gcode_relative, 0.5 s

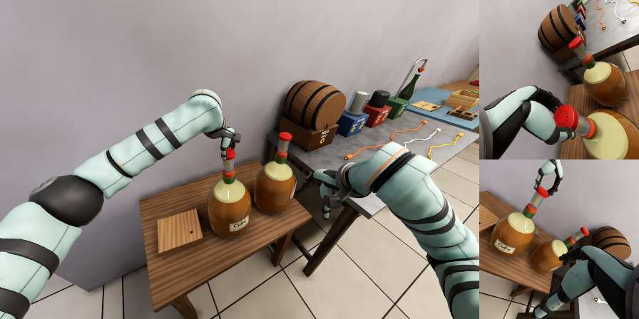R 386 -256 1040, -1 0 -100, 100 0 -1, 81, tips 13 -10 103, 18 89 104, 3 90 105. L 590 -59 1055, 0 0 -100, -88 48 0, 38, tips 12 -14 105, 18 -65 105, 2 -64 106. Base. Camera 147 -17 1387, 76 -14 -63, -17 -99 2

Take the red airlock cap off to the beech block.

T1 G91 G1 X-0.4 Y0.1 Z0.2
T2 G91 G1 X0.0 Y0.0 Z12.8 A0.0 B0.0 C0.0 S23.1
T2 M100 (thumb) 0.0 -0.6 -1.5
